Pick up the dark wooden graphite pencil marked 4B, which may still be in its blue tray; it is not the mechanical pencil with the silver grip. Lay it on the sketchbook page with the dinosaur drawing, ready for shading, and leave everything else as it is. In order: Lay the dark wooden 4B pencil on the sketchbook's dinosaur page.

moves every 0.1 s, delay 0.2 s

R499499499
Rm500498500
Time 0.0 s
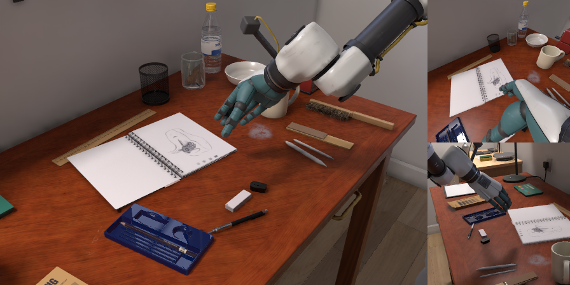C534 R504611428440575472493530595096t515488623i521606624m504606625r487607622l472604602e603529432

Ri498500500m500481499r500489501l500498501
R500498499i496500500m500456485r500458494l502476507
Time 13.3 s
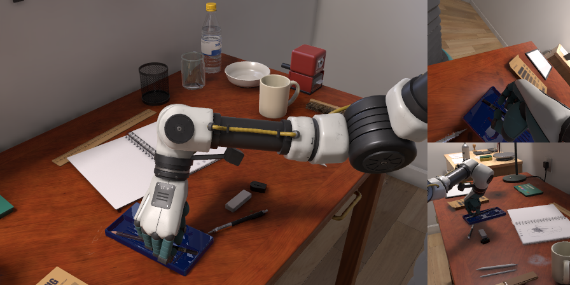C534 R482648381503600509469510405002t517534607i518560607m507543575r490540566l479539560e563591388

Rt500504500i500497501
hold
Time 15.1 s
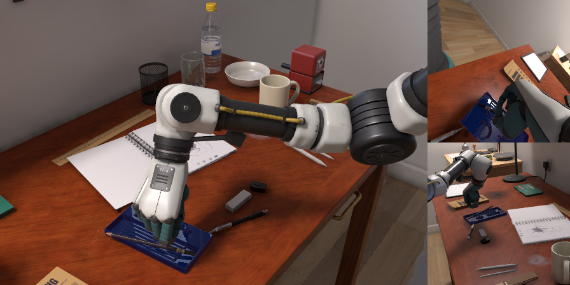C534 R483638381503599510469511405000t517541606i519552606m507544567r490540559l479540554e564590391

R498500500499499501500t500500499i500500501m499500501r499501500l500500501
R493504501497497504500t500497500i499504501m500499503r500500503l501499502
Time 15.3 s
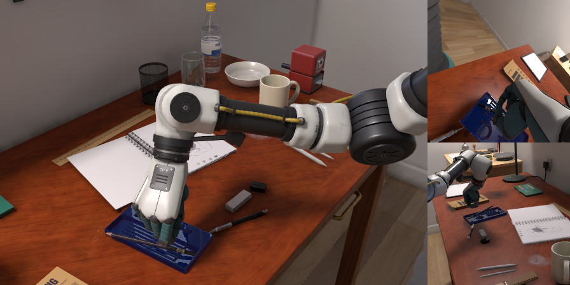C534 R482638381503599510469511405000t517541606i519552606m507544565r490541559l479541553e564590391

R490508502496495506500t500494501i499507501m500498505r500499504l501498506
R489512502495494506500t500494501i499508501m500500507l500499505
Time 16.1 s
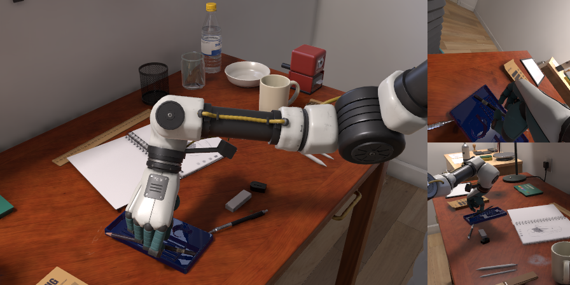C534 R477646382494600502478501402004t517533607i518561608m507543574r490540565l479539560e559589390

R501504499
hold
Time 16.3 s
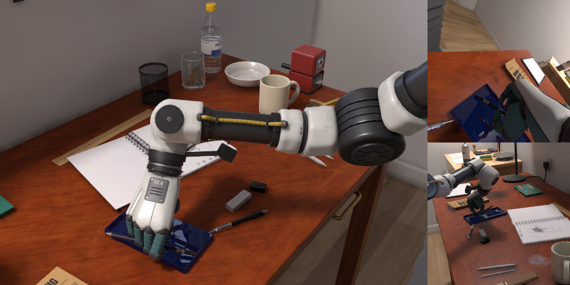C534 R477648382493600502478501402004t517533607i518561608m507543575r490540566l479539560e559589389

R501502500500500500500
Rt500505500i500496501
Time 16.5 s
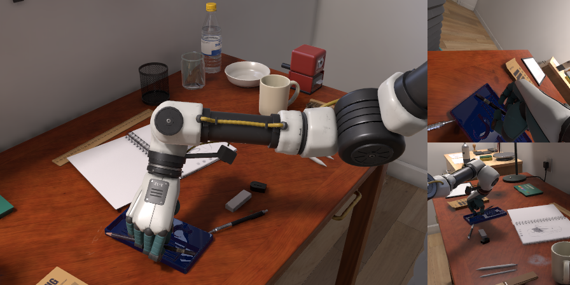C534 R477648382493600502478500402003t517533607i518561607m507543575r490540566l479539560e559589389

hold
Ri500497501
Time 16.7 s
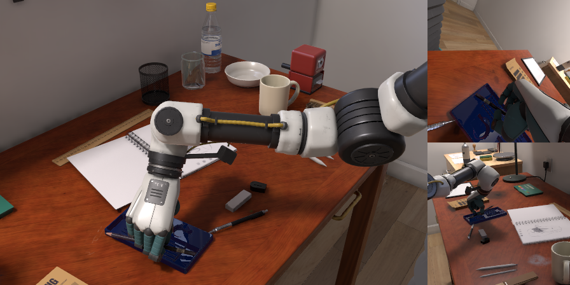C534 R476648382493600502478500402003t517533607i518560607m507543575r490540566l479539560e559589389

Ri500496501
hold
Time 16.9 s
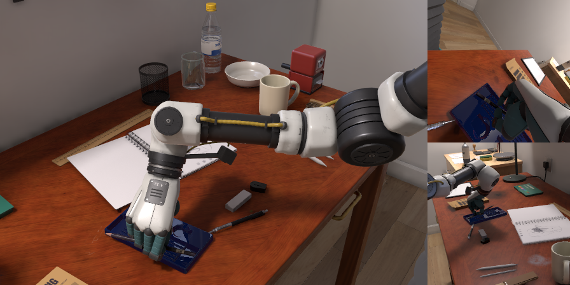C534 R476648382493600501478500402000t517538607i519557607m507543575r490540566l479539560e559589389

Rt501498499i500501500
Rt501501497i500500499m500500498r500500499l500500498
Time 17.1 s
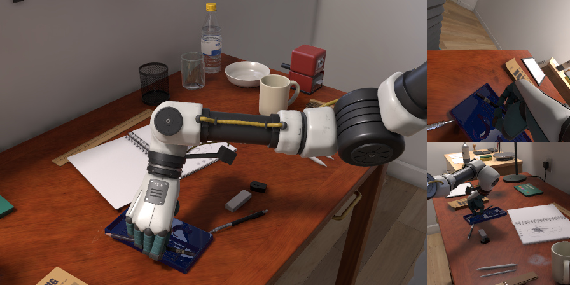C534 R476648382493600501478500402000t517537607i519555608m507543575r490540566l479539560e559589389

Ri500498499m500500497r500500497l501500497
R502500499t500504499i500496500m500500497
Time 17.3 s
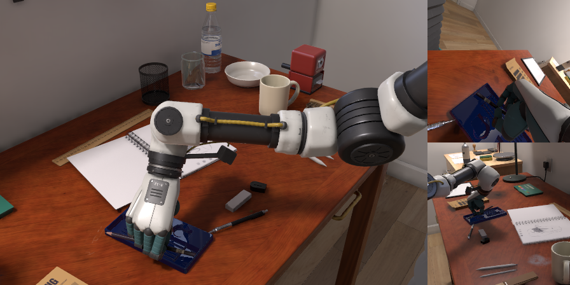C534 R476648382493600502478500402000t518537606i519555606m507543574r490540566l479539559e559589389

Rm500500497r500500497l501500497
Rm500500497r500500497
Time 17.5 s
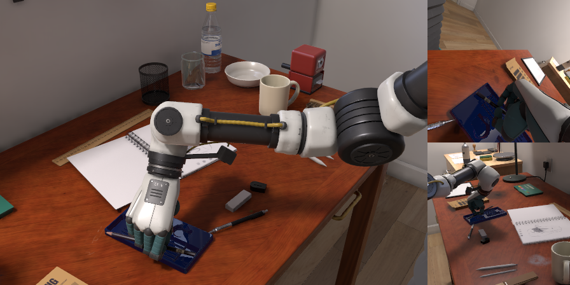C534 R476648382493600502478500402000t518537605i519555606m507543572r490540564l479539558e559589389

Rm500500497r500500497l500500498
Rm500500497r500500497l500501498
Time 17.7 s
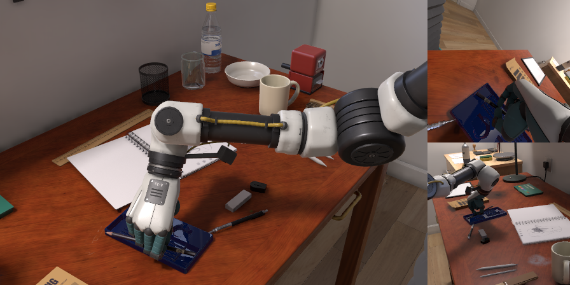C534 R477648382493600502478500402000t518537606i519554607m507543570r490540562l479539556e559589389

Rm500500497
R501499499
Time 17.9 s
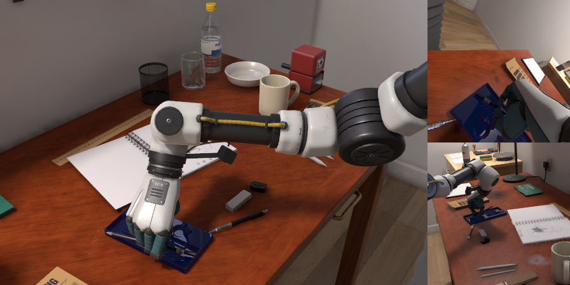C534 R477648382493600502478500402000t518537606i519554608m507543568r490540560l479539554e559589389

R501496499m500501498r500501499l500501499
R501492499
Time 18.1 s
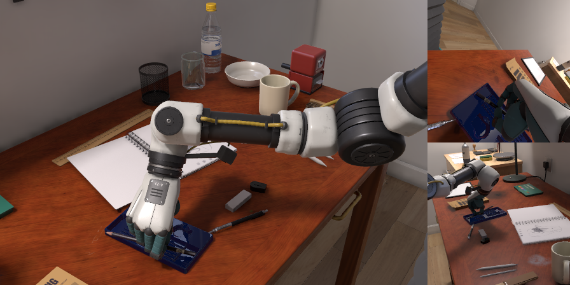C534 R477648382493600502478500402000t518537606i519554608m507543567r490540559l479540554e559589389

R501489499t501504498i501496498m500501499r499501499l500501499
R502487499
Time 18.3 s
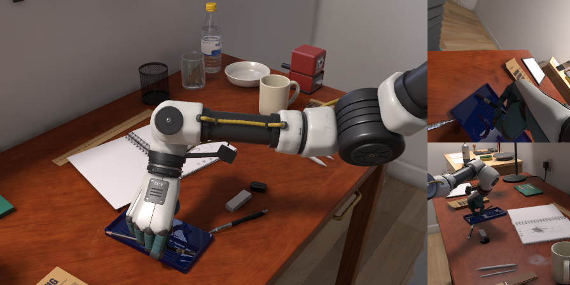C534 R477648382493600502478500402000t518537607i519555608m507544565r490541559l479541553e559589390

R501485499r500501499
R501481500
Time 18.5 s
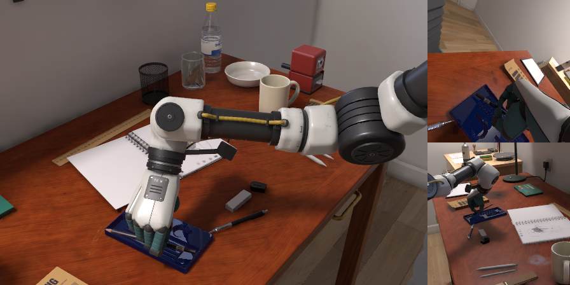C534 R477646382493600502478500402000t518537607i519554608m507544565r490541558l478541552e559589390

R500478500
R501481499
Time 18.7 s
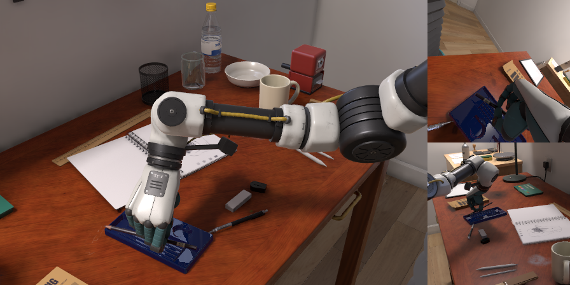C534 R477642382493600502478500402000t518537607i519554608m507545565r490542558l478541552e560588392

R501489499
hold
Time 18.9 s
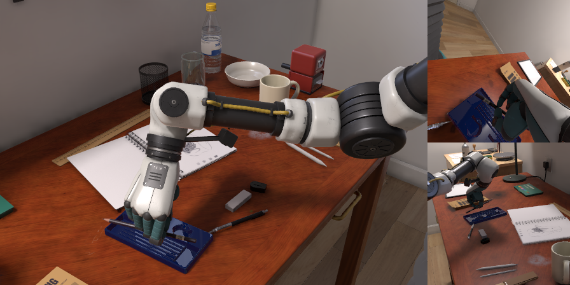C534 R477638382493600502478500402000t518537607i519554608m507545565r490542558l478541552e560588393

hold
hold
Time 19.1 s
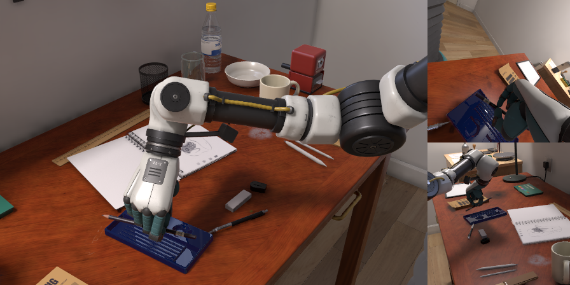C534 R477637382493600502478500403000t518537607i519554608m507545565r490542558l478541552e560588394

R501488503501501502500
R503478509503501505500
R505468517504502508500
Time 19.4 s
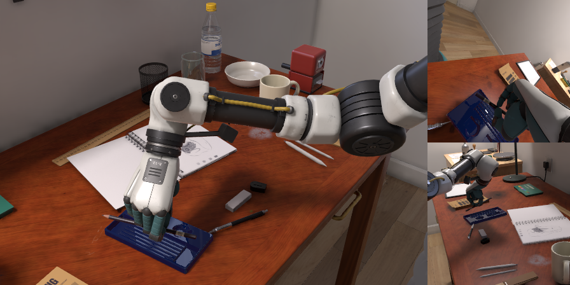C534 R477637382493600502478500402000t518537607i519554608m507545565r490542558l478541552e560588394

R507464524505503510500
R508462532506503511500
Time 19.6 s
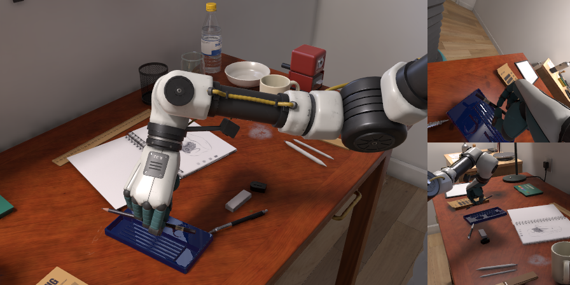C534 R477632385489599504477502403000t518537607i519554608m507545565r490542558l478541552e565585400

R508464537506503511500
R508467541505503508500
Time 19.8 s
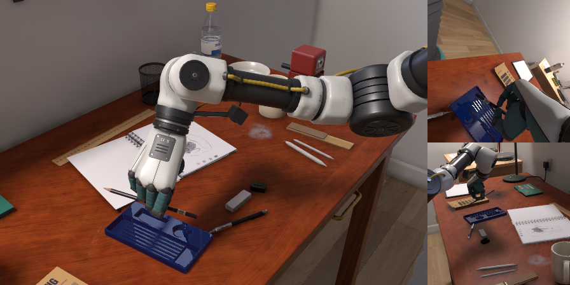C534 R478625390482598508474504403000t518537607i519554608m507545565r490542558l478541552e570580409

R508471544504503504500
R507475546503504501500
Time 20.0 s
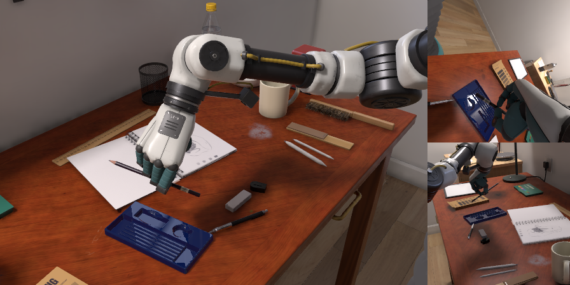C534 R479620396477597512473505404000t518537607i519554608m507545565r490542558l478541552e573575415

R507479548503504499500
R507481550503504499500
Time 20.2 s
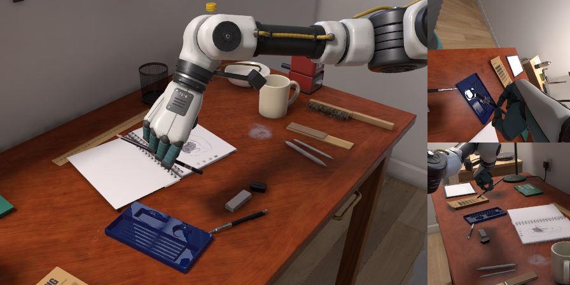C534 R481613407474595516470507405000t518537607i519554608m507545565r490542558l478541552e577558428

R507484550503504498500
R507486548504504495500
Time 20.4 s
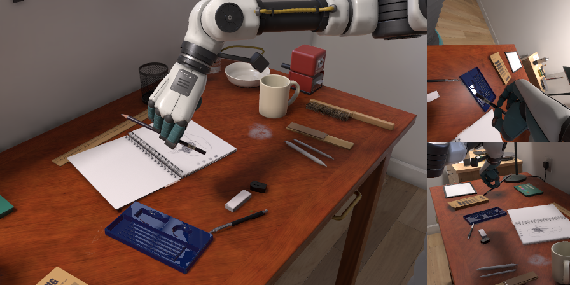C534 R481610415474595518468509406000t518537607i519554608m507545565r490542558l478541552e578553430

R506489545505504491500
R505491543506504488500i501495497
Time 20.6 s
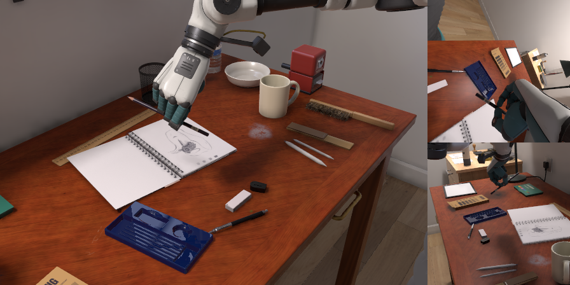C534 R483606428477595521465512407000t518537607i519554608m507545565r490542558l478541552e578541434

R504494542507504485500
R504496540508504483500
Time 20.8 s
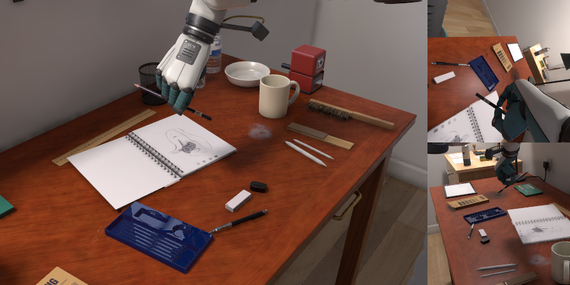C534 R484604435481595524463516408000t518537607i519554608m507545565r490542558l478541552e577543433

R504498538508504482500
R504499534507504484500
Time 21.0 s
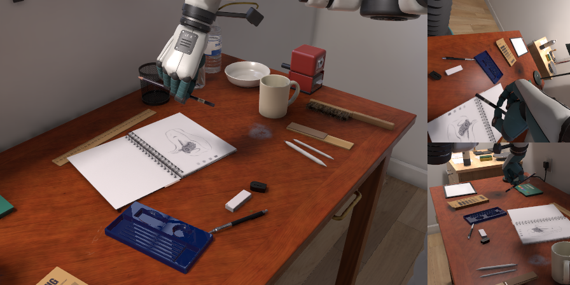C534 R485603446494595529463525411000t518537607i519554608m507545565r490542558l478541552e567554427

R504501529506503487500
R504502523504501492500
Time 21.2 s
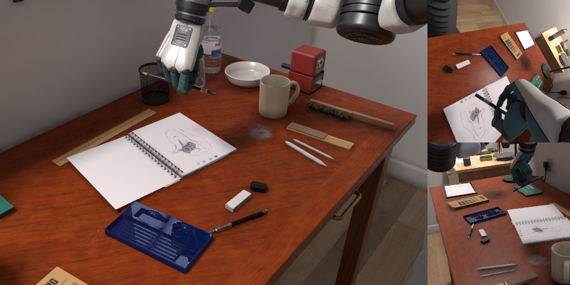C534 R486603453503594533463532413000t518537607i520554608m507545565r490542558l478541552e561556424

R504502517
R503500508
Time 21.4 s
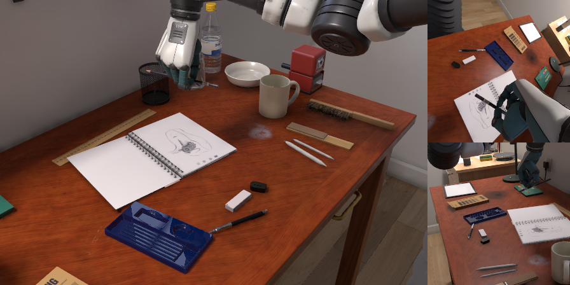C534 R487604461513592536465539415000t518537607i520554607m507545565r490542558l478541552e547555417

R502499501
R502498498
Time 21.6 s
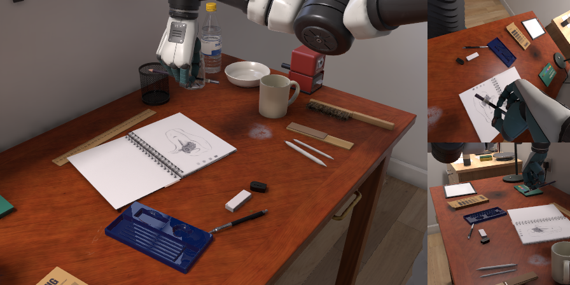C534 R487605464515592537465540415000t518537607i520554607m507545565r490542558l478541552e544553416

hold
R502498498
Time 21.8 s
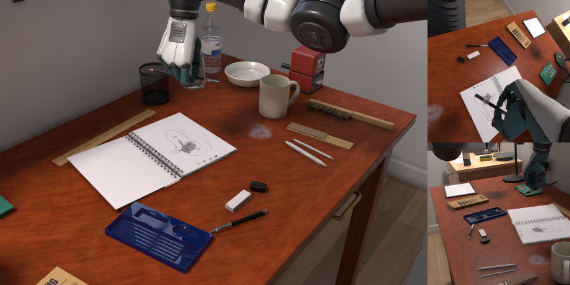C534 R487605464515592537466540415000t518537607i520554607m507545565r490542558l478541552e544553415

R502500498
R502504498e496504499
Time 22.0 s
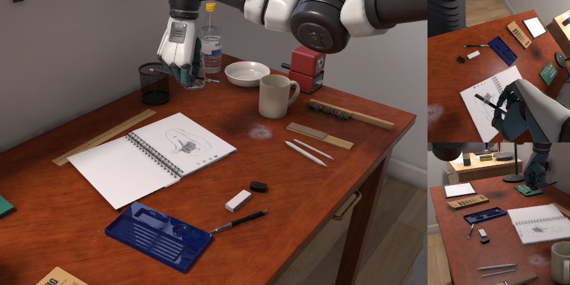C534 R487605464515592538466540415000t518537607i520554607m507545565r490542558l478541552e544553415

R502511498e497512500
R502518498500500499500e498520500
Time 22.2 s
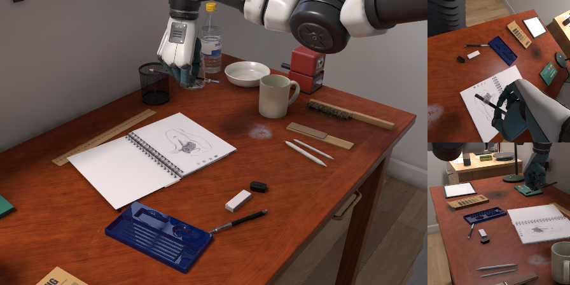C534 R487605464515592538466540415000t518537607i520554607m507545565r490542558l478541552e544553415

R502523498e499525501
R502526498e499527501
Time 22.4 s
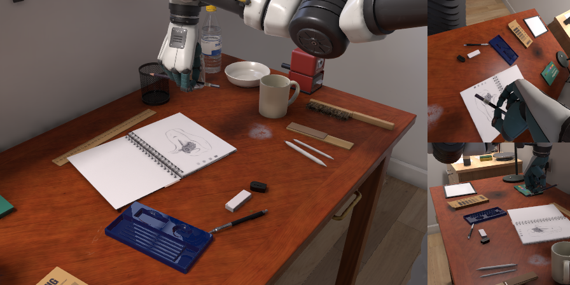C534 R488609464515591537466540415000t518537607i520554607m507545565r490542558l478541552e544555415

R502525498e501526502
R502522499e501524503
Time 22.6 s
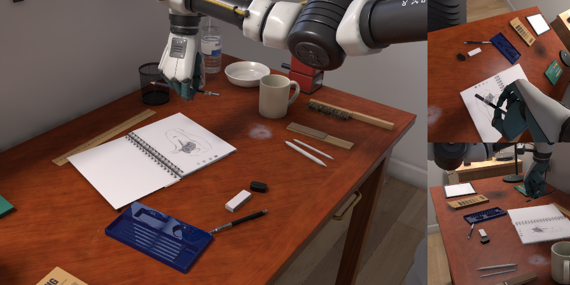C534 R488616464516591537466541415000t518537607i520554607m507545565r490542558l478541552e544563416

R502520498e501524503
R502519498e502524504
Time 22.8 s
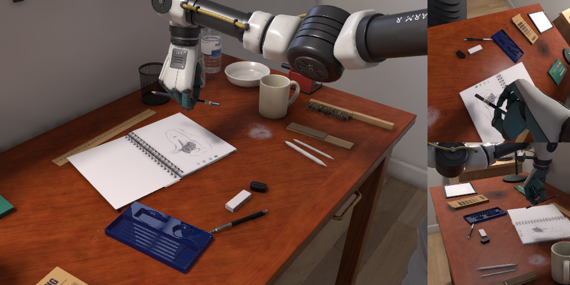C534 R488620464516591538466541415000t518537607i520554607m507545565r490542558l478541552e544566416

R502518498e502524504
R502519499e502524504
